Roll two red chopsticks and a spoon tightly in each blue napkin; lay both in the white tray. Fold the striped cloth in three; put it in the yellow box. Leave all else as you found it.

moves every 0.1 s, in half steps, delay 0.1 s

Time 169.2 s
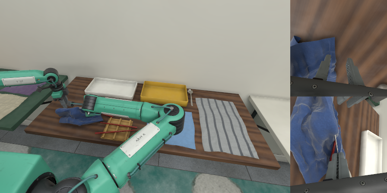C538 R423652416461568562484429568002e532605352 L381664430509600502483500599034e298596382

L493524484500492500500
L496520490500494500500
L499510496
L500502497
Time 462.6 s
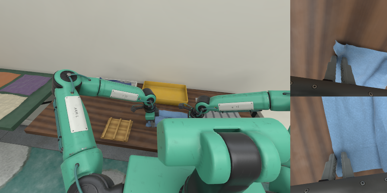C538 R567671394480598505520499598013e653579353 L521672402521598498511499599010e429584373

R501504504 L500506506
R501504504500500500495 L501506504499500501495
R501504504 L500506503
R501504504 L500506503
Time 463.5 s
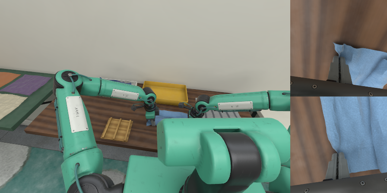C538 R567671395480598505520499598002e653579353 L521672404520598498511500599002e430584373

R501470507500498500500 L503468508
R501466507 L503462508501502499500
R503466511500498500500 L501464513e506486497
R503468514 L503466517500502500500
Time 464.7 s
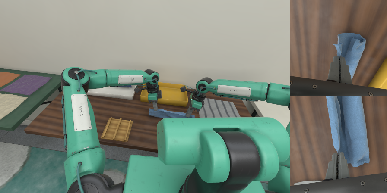C538 R570656410478597495516509598002e651579354 L524655420519597488515509598002e437582376

R506504537493500501500 L508502542493502501500
R507504535493500501500 L508504540493502501500
R506508531493500501500 L507508535493500501500e542518517
R506512528496500501500 L506512531494500500500
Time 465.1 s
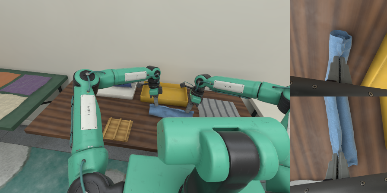C538 R572657419477597489516515598002e647583359 L525656430518597482517515597002e445587380

R504516524497500500500 L504518527496500501500
R503520520497500500500 L503524523496500501500
R501522518496500501500 L503528520
R503520517 L501524516497500500500
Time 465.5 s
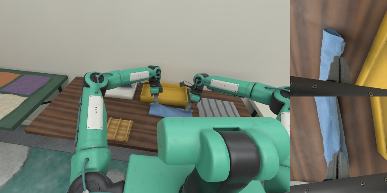C538 R573661425477596485516519597002e643588363 L526661437517596478516520597002e452591383

R501512507 L501514507
hold
R500498497
hold
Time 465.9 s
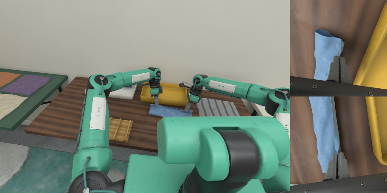C538 R573664428476596484516520597002e642590364 L527664439517596476516521596002e455594384

R500500500499500499500
hold
R500500500 L500502500
R501502504499500501500 L501506504
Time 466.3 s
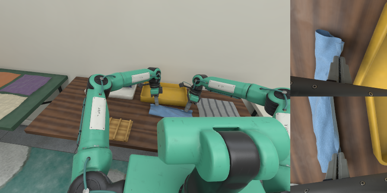C538 R573664428476596483516521597002e641591364 L527664439517596476516521596002e455594384

R501506507 L501510507
R501510510497500500500 L501514507
R501510510497500500500 L500514506503500500500
R501510507497502500500e483510511 L500514503
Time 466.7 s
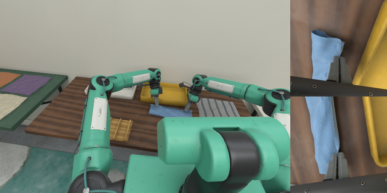C538 R574666430476595482516522596002e640592366 L527667441517596476516521596002e457596385

R501508504497500500509 L500510503503500500510
R500504506 L501504504501500499508
R500502508500500500512 L500500506500500500506
R501502510 L501500507
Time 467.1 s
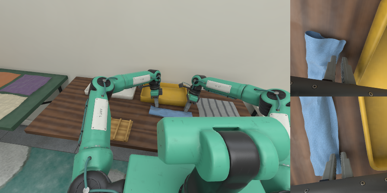C538 R574668432476595480516524596011e638594367 L527669442517596478517519597009e457598385

R501500507 L501500504
hold
L499498499
hold
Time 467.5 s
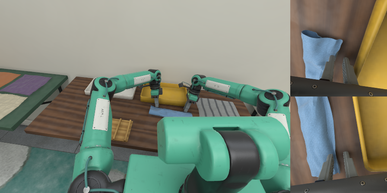C538 R574669434476595480516524596022e637595368 L528670444517596478516519597018e459598386

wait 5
L499496496
hold
hold
L499498499
hold
R500496500 L499496499501500499500
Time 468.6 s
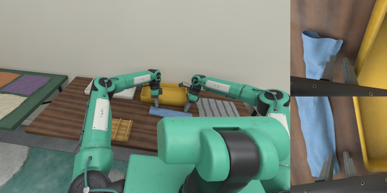C538 R574669434476595480516524596022e637595368 L527669444517596478516519597018e458598386

R500484500508500500500 L500484497507500499500
R500472500516500499500 L500470497513500496500
R499464496518500499500 L499462496516500496500
R497466494518500499540 L497464492516498496540
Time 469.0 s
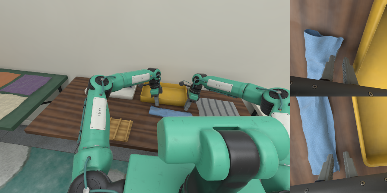C538 R574665434476596487516517597022e639592366 L527665444519597484517513598018e455596385

R496470490518500499540 L497468486516500496540
R497472486518500499536 L496472482516500496540e467472484
R494476480518500499500 L493474476516500496523e466472483
R496480476518500499500 L493478473516500496500e466476483
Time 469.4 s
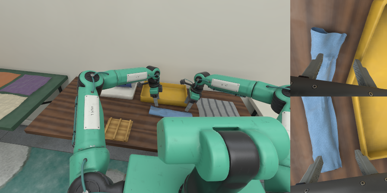C538 R573658432477597502516502599070e644585361 L527659441522597496517500599071e448589381

R494486472517500500500 L494484469514500494500
R494490472516500499500e514474480 L494488469514500494500
R494494472517500497500 L494494469514500497500
R496498473518500499500 L494498469514500497500
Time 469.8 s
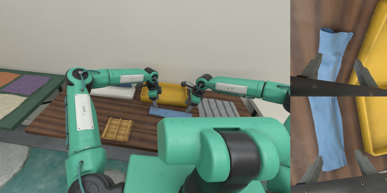C538 R572656426479597515516489598070e649579356 L526656434526596508517488598070e439583377

R499500482 L499500479
R500500492 L500498492501500499500
hold
hold
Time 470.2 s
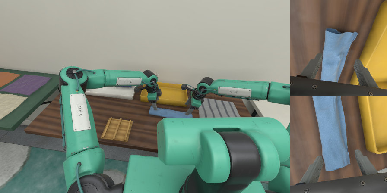C538 R572656423479595521516482597070e651576353 L525656431527596513516483597070e435581374

R507510493501502499508 L499514496501500501500
R514524489500502497500 L500530494
R516532490500502497500 L500536494500502503500
R513536490500502497500 L499536496501502504500
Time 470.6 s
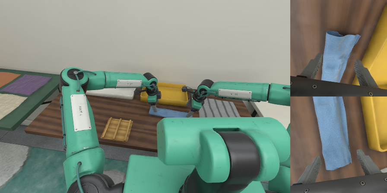C538 R574660422480596521517482597078e652577353 L525660430526596513517482597070e435582375

R508536492499502496500 L499536496501500504500
R506532494 L500532497500500503500
R503526497 L499526499
R501518496500500500495 L499518499500500500495
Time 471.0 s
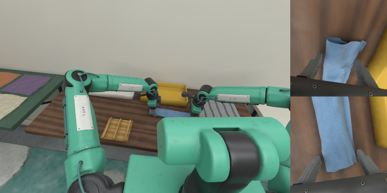C538 R576668421482596521517482597078e652580354 L525668430524596513518483597070e437585377

R499510496 L499510496
R500502497500500500495 L499502493500500500495e504498501
L499498493
R500500497501502499495
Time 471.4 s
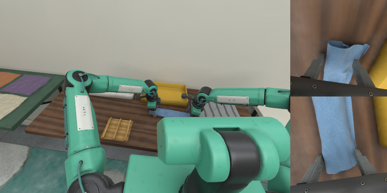C538 R576670421482596520517483597068e652581355 L525670430524596513518483597062e437586377

hold
R499500499500500500495 L500498500500500500495
L501500499
R499500499500500500495 L500500497500500500495
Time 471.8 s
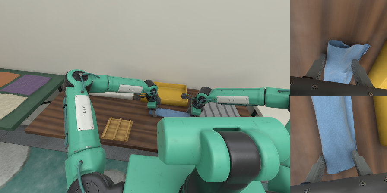C538 R576670421483596520518483597058e652581355 L525671430524596513518483597057e437586377

hold
R499500499501500501497
hold
hold
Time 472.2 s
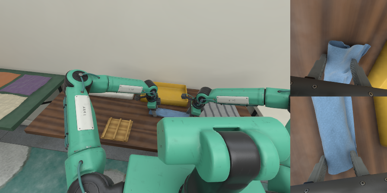C538 R576670421482596521518483597050e652581355 L525671429524596513518483597052e437586377

R500500500500500500495 L499500499500500500495
hold
R500500500501500499497 L501500499501500501495
hold
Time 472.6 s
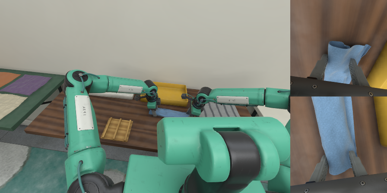C538 R576670421482596520518483597042e652581355 L525671429523596513518483597042e437586377

hold
L499498499
R500500497500500500495 L499498499501500499495
hold
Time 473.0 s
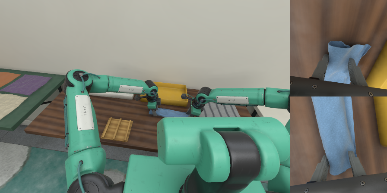C538 R576670421483596521518483597037e652581355 L525671429523596513518482597037e437586377

R499500499500500500496 L500500497500500500496
hold
hold
hold
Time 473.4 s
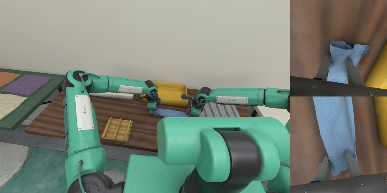C538 R576671421483596520518483597033e652581355 L525671429523596513518482597033e437586377

R500500500501500501495 L499498499500500500495
hold
R500500497500500500497 L500500500500500500497
hold
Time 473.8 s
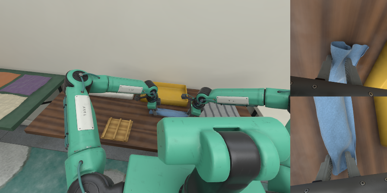C538 R576671421482596520518483597025e652581355 L525671429523596513518482597025e437586377

L500500497
hold
hold
hold
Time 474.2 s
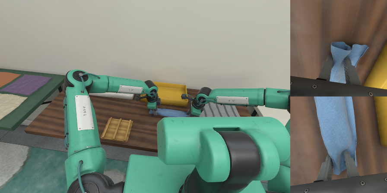C538 R576671421483596520518483597025e652581355 L525671429523596513518482597025e437586377

hold
R500500500501500499497 L499498499500500500497
L499500499500500500496
hold
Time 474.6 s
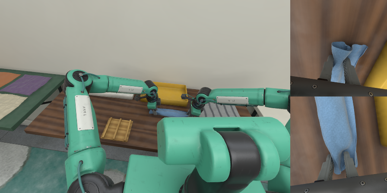C538 R576671421483596521518482597022e652581355 L525671429523596513518482597022e437586377

R499500499500500500497 L500500500500500500497
hold
R499500499501500501497 L501500499500500500497
L500500497
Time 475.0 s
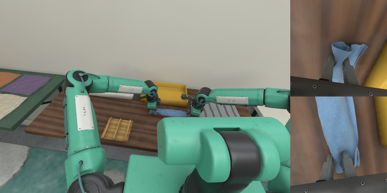C538 R576671421483596521518482597016e651581355 L525671429523596513518482597016e437586377

R501498499500500500497 L500502497500500500497
hold
R499498499500500500497
hold
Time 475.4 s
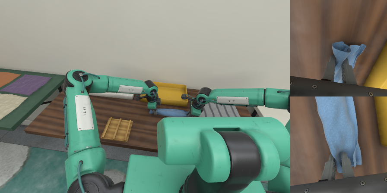C538 R576671421483596521518482597011e652581355 L525671429523596513518482597014e437586377

R499498499500500500497
hold
hold
hold
